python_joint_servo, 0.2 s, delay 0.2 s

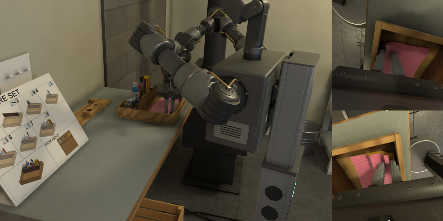R joints 120 37 -125 123 -65 11 68, 454 -275 41, 1 0 -100, -97 -22 -1, 16. L joints 113 -15 -109 96 -64 20 125, 412 -88 39, 0 1 -100, 97 23 1, 16. Torso joints 670. Base. Camera -208 1120 638, 43 -81 -40, -88 -48 3
right.servo_j([2.092, 0.654, -2.178, 2.140, -1.127, 0.193, 1.180])
right.gripper.move(0.016)
left.servo_j([1.980, -0.260, -1.894, 1.675, -1.113, 0.351, 2.180])
left.gripper.move(0.016)
torso.move(0.670)
base.move(0.000, 0.000, 0.000)

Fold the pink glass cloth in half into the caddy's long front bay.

right.servo_j([2.193, 0.655, -2.164, 2.145, -1.155, 0.296, 1.182])
left.servo_j([2.065, -0.242, -1.848, 1.677, -1.132, 0.434, 2.178])
torso.move(0.671)
